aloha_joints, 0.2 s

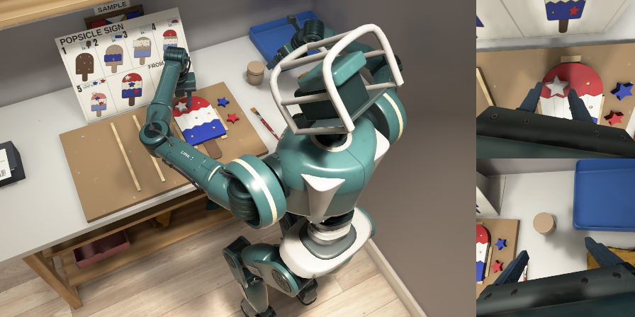R joints 59 57 -42 122 -117 96 45, 479 -256 160, 50 5 -87, 9 -100 0, 110. L joints 81 18 -77 64 -102 96 18, 576 110 65, 0 0 -100, -44 -90 0, 50. Torso joints 363. Base. Camera -318 565 1158, 44 -36 -82, -59 -81 4
[1.420, 0.308, -1.337, 1.110, -1.785, 1.673, 0.321, 0.46, 1.027, 0.992, -0.727, 2.126, -2.035, 1.680, 0.785, 1.00, 0.363, 0.000, 0.000, 0.000]

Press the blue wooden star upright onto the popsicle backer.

[1.446, 0.257, -1.333, 1.125, -1.771, 1.704, 0.360, 0.46, 1.026, 0.993, -0.727, 2.126, -2.034, 1.678, 0.784, 1.00, 0.363, 0.000, 0.000, 0.000]
